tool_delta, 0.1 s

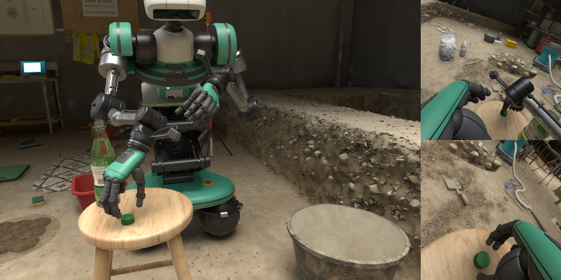R -205 308 628, 1 100 -1, -64 0 -77, 48, tips 15 16 125, 24 79 125, 6 79 125, -10 40 66, -21 39 60. L -79 112 820, -76 58 -30, -35 1 93, 96, tips 15 10 124, 21 -104 125, 4 -104 125, -13 -105 122, -28 -103 103. Camera 795, -1 23 97, 100 3 0

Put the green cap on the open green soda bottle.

R500500500500500500501t500499500i499500500m500500500r500500500l500500500 L500500500t500500500i500501501m500500500r500501500l500500500
